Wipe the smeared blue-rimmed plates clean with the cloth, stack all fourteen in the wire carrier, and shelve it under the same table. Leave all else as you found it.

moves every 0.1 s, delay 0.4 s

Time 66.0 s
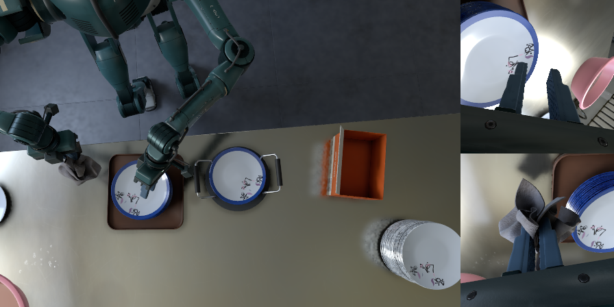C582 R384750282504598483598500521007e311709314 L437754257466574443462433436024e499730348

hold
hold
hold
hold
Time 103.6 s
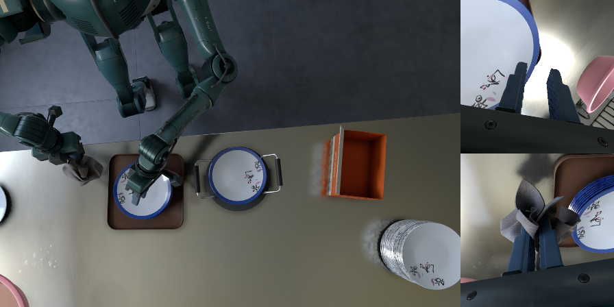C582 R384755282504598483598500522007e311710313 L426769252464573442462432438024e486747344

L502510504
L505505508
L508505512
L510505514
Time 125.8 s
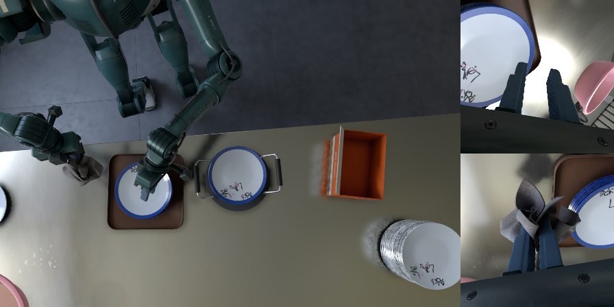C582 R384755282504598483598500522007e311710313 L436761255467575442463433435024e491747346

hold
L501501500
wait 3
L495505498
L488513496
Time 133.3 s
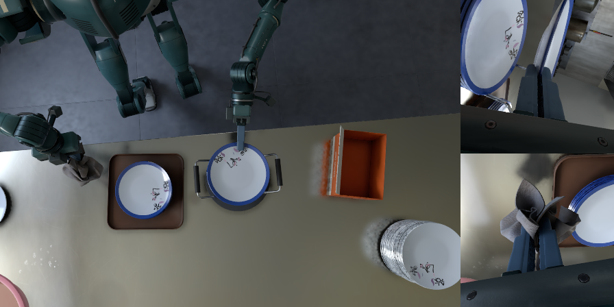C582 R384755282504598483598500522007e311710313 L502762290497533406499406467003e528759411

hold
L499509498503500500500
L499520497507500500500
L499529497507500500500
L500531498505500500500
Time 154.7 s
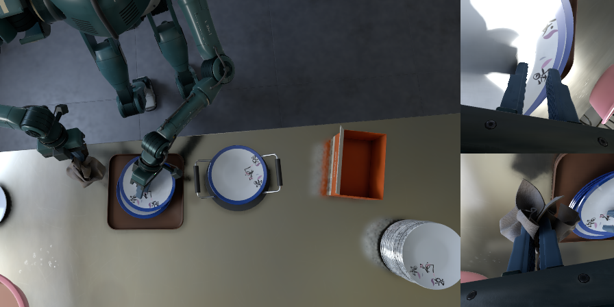C582 R384762282507595470598500522007e307713315 L424789258466572439465430437024e485764351

L515489532493500505500
L523498536490500506500
L527502538490500506500
L526503537490500506500
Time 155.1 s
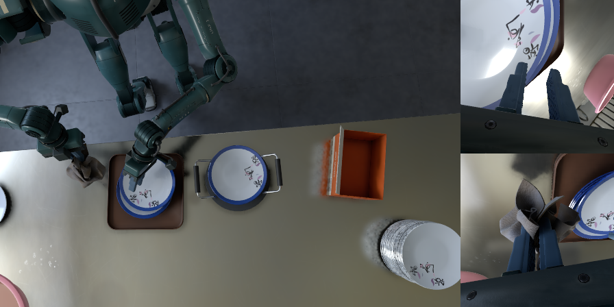C582 R384762282507595470598500522007e307713315 L421780263465570438466429439024e488762352

L525507531490500506500
L522513522491500505500
L517520509493500504500
L511525498494500503500
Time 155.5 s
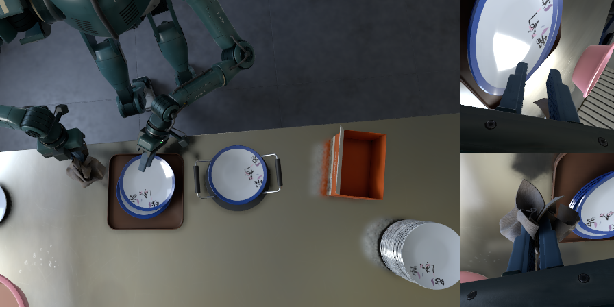C582 R384762282507595470598500522007e307713315 L430776279461558428472418449024e502770367

L504522489
L497517485498500501500
L494511485
L494508488
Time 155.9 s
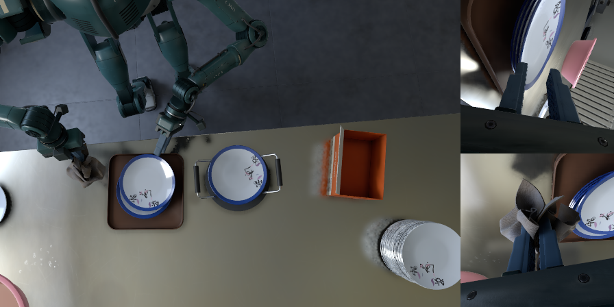C582 R384762282507595470598500522007e307713315 L439781289457544421479410461024e512775386

L496503493
L498501498
hold
L500500500501500500476
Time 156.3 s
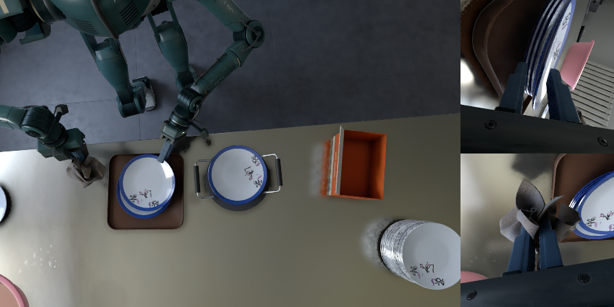C582 R384762282507595470598500522007e307713315 L439789284456540420481408465024e509778386

L500500500
hold
hold
hold
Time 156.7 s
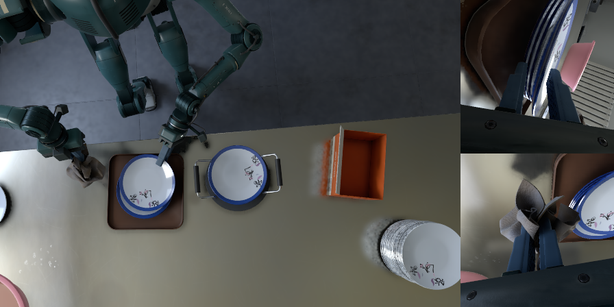C582 R384762282507595470598500522007e307713315 L438790282456540420481408465024e508778385

hold
hold
L501502501501500499500
hold
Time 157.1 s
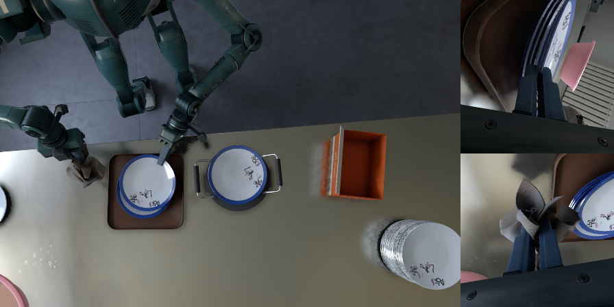C582 R384762282507595470598500522007e307713315 L438789282456540420481408465004e508778384

hold
L502493501499500501500e500501502
L503484501497500502500
L504472500495499503500
L505467501494499504500
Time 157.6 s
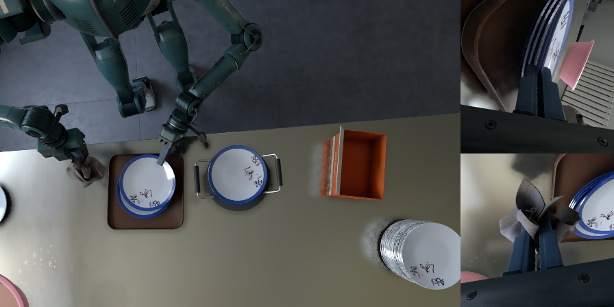C582 R384762282507595470598500522007e307713315 L438789282456540420480408465003e508778384

L511462502496498503500
L518458503498497502500
L527459504498495501500
L536466505499493500500
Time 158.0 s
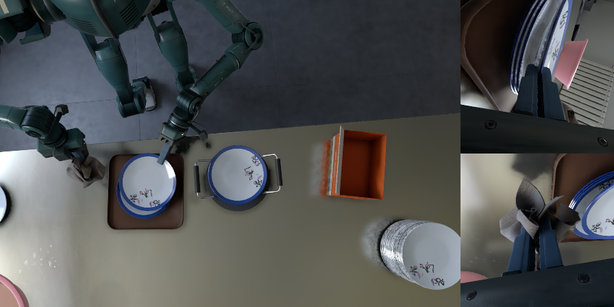C582 R384762282507595470598500522007e307713315 L439783282455537418482407468003e509778385

L544479505499490500500
L550490505499489501500
L553499505499489501500e513494529
L554500505499488500500
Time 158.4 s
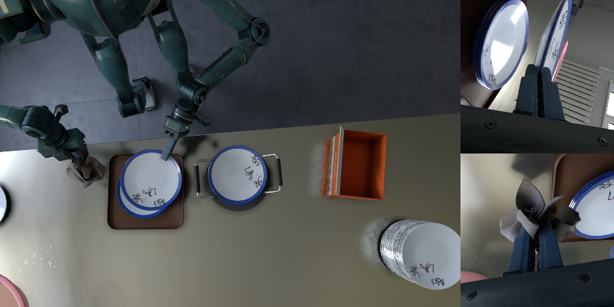C582 R384762282507595470598500522007e307713315 L445768283458533416486406470003e514772386

L554502506499488500500
L553502506500489500500
L551501506500489500500
L546500505499490500500
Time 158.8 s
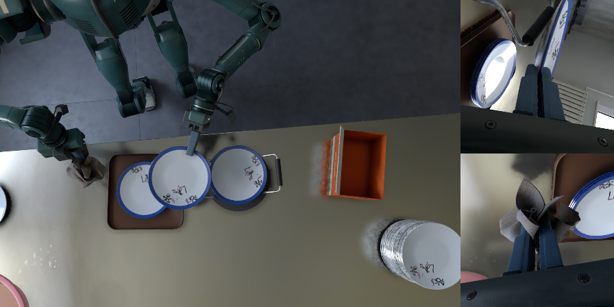C582 R384762282507595470598500522007e307713315 L465761286470533410490405469003e522766395

L534500504499492500500
L523500503499495500500
L511500501499498500500
hold
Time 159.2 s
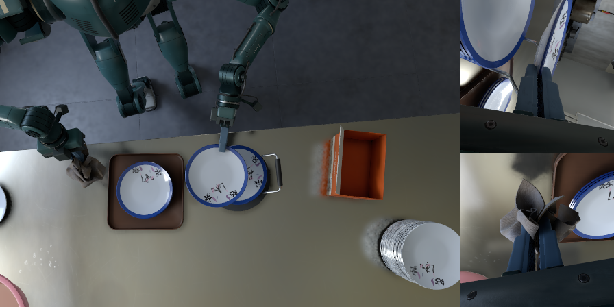C582 R384762282507595470598500522007e307713315 L492762289489533406496406467003e527761407

L500499500
hold
L500500500
L499508498502499500500
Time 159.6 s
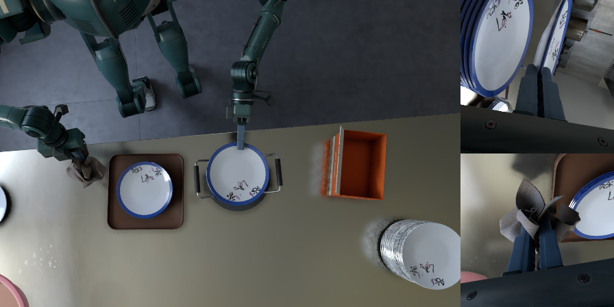C582 R384762282507595470598500522007e307713315 L503762290496532405499405468003e528758412

L499516497505499500500
L498522497507500500500
L499525497507500499500
L500520498504500499500
L500513500502500500516
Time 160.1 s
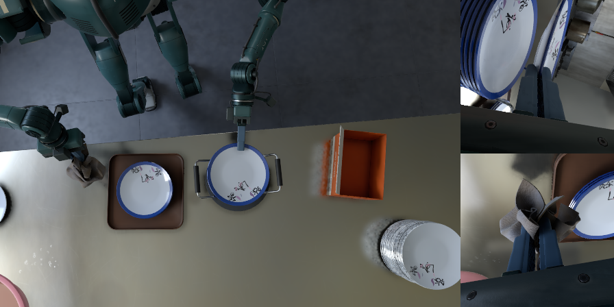C582 R384762282507595470598500522007e307713315 L502765290497535406499406465003e528759411

L500506501
hold
L500500500
hold
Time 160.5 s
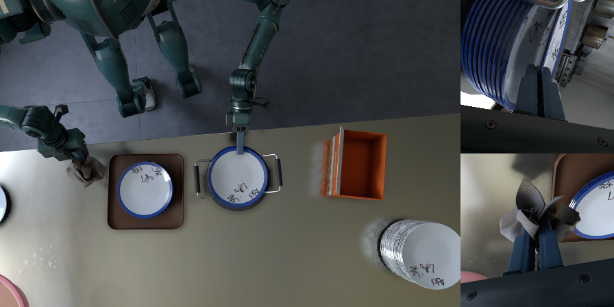C582 R384762282507595470598500522007e307713315 L502774289497543410498410457003e527761408

hold
hold
L499500503507500500500
L499501507514500499500
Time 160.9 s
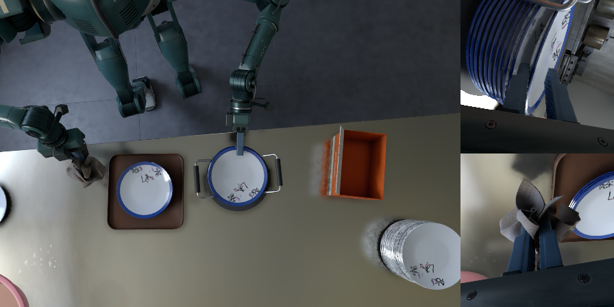C582 R384762282507595470598500522007e307713315 L502775289497544410499410456020e527761409

L499501509517500499500
L498502509518500499500
L499503509519501499500
L499505511518501500506
L500506515515500500500
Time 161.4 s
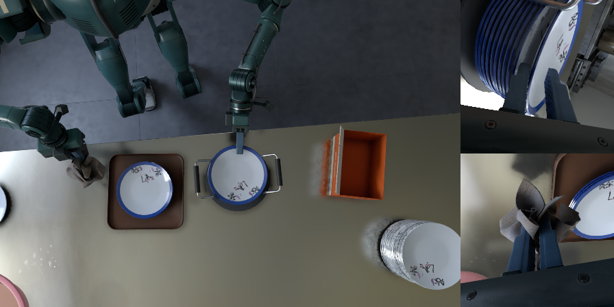C582 R384762282507595470598500522007e307713315 L502775291498555417498417445019e528759406

L501502517511500500500
L499490516505500500500
L494477513499500500500
L477479506497504500500
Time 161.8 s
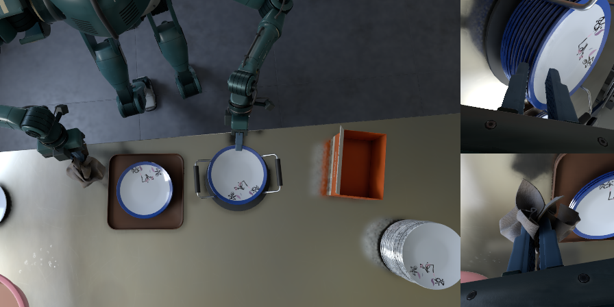C582 R384762282507595470598500522007e307713315 L502777295498575434497434425025e528755399

L460488499497509500500
L449494493497511500500
L448495488497510500500
L450497483498510501500
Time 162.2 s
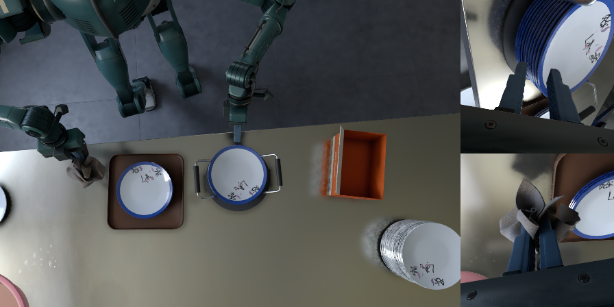C582 R384762282507595470598500522007e307713315 L500771301497579438497438421025e530751400

L452497477498510501500
L456498470499509500500
L461498466499508500500
L464498462499507500500
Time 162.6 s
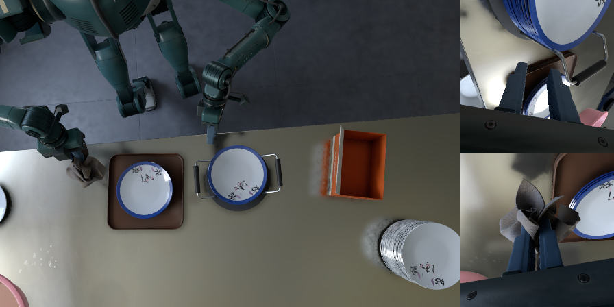C582 R384762282507595470598500522007e307713315 L481768298489576436486435425025e526755390

L466498460499507500500
L466497460499507501500
L467497460499507501500
L469498462499507500500
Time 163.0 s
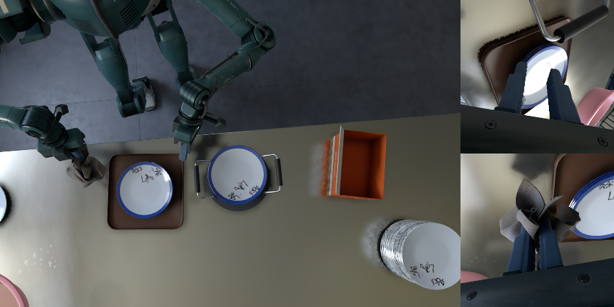C582 R384762282507595470598500522007e307713315 L461767286479575437476434429025e516757372

L471498465499506500500
L478498473499504501500
L487499482500503501500
L495499491
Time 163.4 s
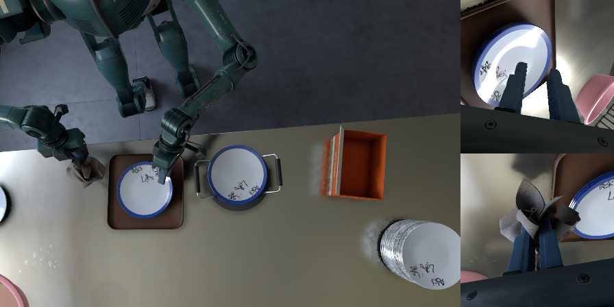C582 R384762282507595470598500522007e307713315 L445766266472575440468433433025e502755356

L498500497
hold
hold
L501500500
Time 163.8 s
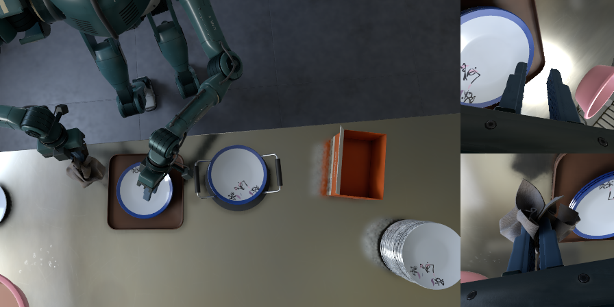C582 R384762282507595470598500522007e307713315 L436766255467574442464433435025e491751348

L500501500
L495506498499500500500
L489513496
L481522494499500500500
L475530493
L473533492499500500500
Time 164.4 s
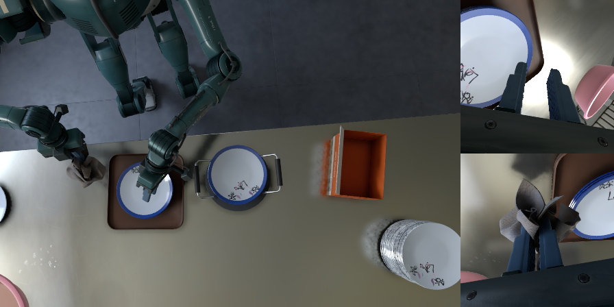C582 R384762282507595470598500522007e307713315 L436766255468574441465433435025e490750347

L475533492498500501500
L483531494
L492528498
L497521499
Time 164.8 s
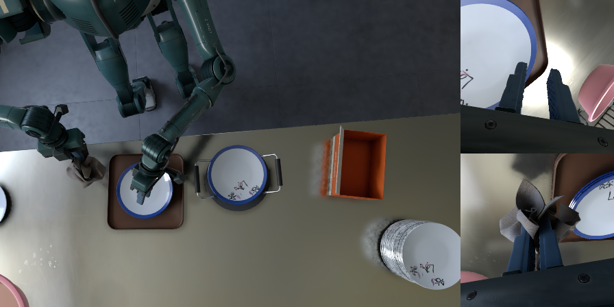C582 R384762282507595470598500522007e307713315 L428775253467573440464432436025e485754346

L501514500
L504507505
L507505511
L509505514
